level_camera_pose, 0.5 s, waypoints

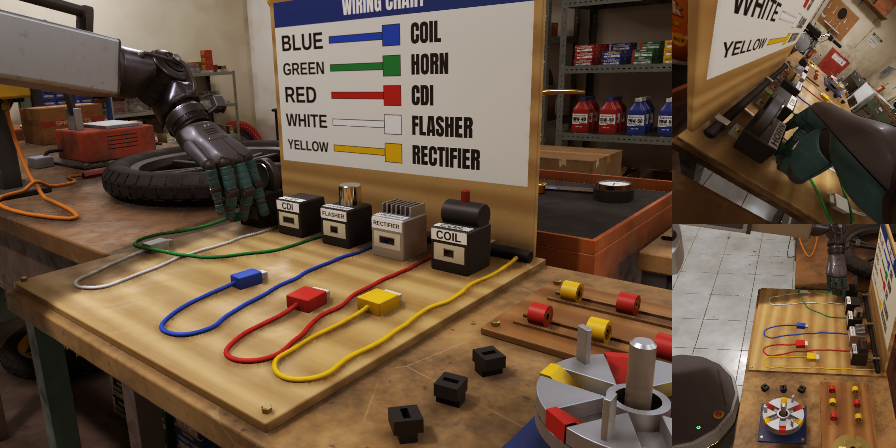R -153 205 882, 11 99 2, 73 -7 -68, 27, tips 10 39 120, 22 94 122, 4 67 124, -13 60 120, -28 60 108. Camera 237, -1 26 97, 100 5 0
R462551471511599502573493432027t500500500i500500500m500500500r500500500l500500500

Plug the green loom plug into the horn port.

R464551473511599502573493432013t509524487i500505498m500485495r501498499l500501500
